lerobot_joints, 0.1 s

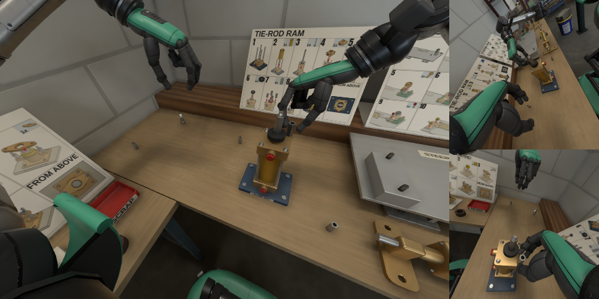R joints 93 31 -64 91 108 -78 -4, 469 19 1045, -31 11 -94, 33 94 0, 16, tips 13 31 124, 24 62 125, 5 63 126, -10 40 61, -21 39 55. L joints 132 77 -93 101 127 -87 -38, 437 289 1123, 1 0 -100, -35 94 -1, 40, tips 15 -20 125, 23 -74 125, 6 -75 126, -10 -41 66, -22 -39 60. Torso joints 205. Base. Head 24 36. Camera 154 35 1256, 63 33 -71, 40 -91 -7
{"right_j1.pos": 93.4, "right_j2.pos": 30.9, "right_j3.pos": -64.4, "right_j4.pos": 91.4, "right_j5.pos": 107.8, "right_j6.pos": -78.4, "right_j7.pos": -3.6, "right_grip.pos": 17, "right_thumb_x.pos": 13.4, "right_thumb_y.pos": 31.4, "right_thumb_z.pos": 124.0, "right_index_x.pos": 24.5, "right_index_y.pos": 61.8, "right_index_z.pos": 125.0, "right_middle_x.pos": 5.3, "right_middle_y.pos": 63.0, "right_middle_z.pos": 125.8, "right_ring_x.pos": -9.6, "right_ring_y.pos": 39.8, "right_ring_z.pos": 61.1, "right_little_x.pos": -21.1, "right_little_y.pos": 38.6, "right_little_z.pos": 55.5, "left_j1.pos": 132.0, "left_j2.pos": 77.3, "left_j3.pos": -93.4, "left_j4.pos": 101.3, "left_j5.pos": 127.4, "left_j6.pos": -86.7, "left_j7.pos": -37.9, "left_grip.pos": 41, "left_thumb_x.pos": 15.0, "left_thumb_y.pos": -19.5, "left_thumb_z.pos": 124.6, "left_index_x.pos": 23.5, "left_index_y.pos": -73.7, "left_index_z.pos": 125.4, "left_middle_x.pos": 6.2, "left_middle_y.pos": -74.5, "left_middle_z.pos": 125.7, "left_ring_x.pos": -9.8, "left_ring_y.pos": -40.7, "left_ring_z.pos": 66.2, "left_little_x.pos": -21.5, "left_little_y.pos": -38.9, "left_little_z.pos": 59.6, "t1.pos": 205.4, "forward.pos": 0.0, "left.pos": 0.0, "turn_left.pos": 0.0, "pan.pos": 24.1, "tilt.pos": 36.1}

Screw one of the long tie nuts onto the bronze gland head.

{"right_j1.pos": 93.9, "right_j2.pos": 21.1, "right_j3.pos": -63.2, "right_j4.pos": 76.3, "right_j5.pos": 115.3, "right_j6.pos": -92.0, "right_j7.pos": -27.0, "right_grip.pos": 8, "right_thumb_x.pos": 15.3, "right_thumb_y.pos": 35.4, "right_thumb_z.pos": 123.9, "right_index_x.pos": 23.5, "right_index_y.pos": 57.8, "right_index_z.pos": 125.0, "right_middle_x.pos": 6.2, "right_middle_y.pos": 57.1, "right_middle_z.pos": 124.8, "right_ring_x.pos": -9.6, "right_ring_y.pos": 39.9, "right_ring_z.pos": 66.4, "right_little_x.pos": -21.3, "right_little_y.pos": 39.2, "right_little_z.pos": 59.5, "left_j1.pos": 132.0, "left_j2.pos": 77.4, "left_j3.pos": -93.4, "left_j4.pos": 101.4, "left_j5.pos": 127.4, "left_j6.pos": -86.7, "left_j7.pos": -37.8, "left_grip.pos": 42, "left_thumb_x.pos": 15.1, "left_thumb_y.pos": -19.4, "left_thumb_z.pos": 124.6, "left_index_x.pos": 23.4, "left_index_y.pos": -74.1, "left_index_z.pos": 126.1, "left_middle_x.pos": 6.2, "left_middle_y.pos": -74.6, "left_middle_z.pos": 125.7, "left_ring_x.pos": -9.8, "left_ring_y.pos": -40.7, "left_ring_z.pos": 66.3, "left_little_x.pos": -21.6, "left_little_y.pos": -39.4, "left_little_z.pos": 59.1, "t1.pos": 205.6, "forward.pos": -0.1, "left.pos": 0.0, "turn_left.pos": 0.0, "pan.pos": 24.1, "tilt.pos": 36.0}
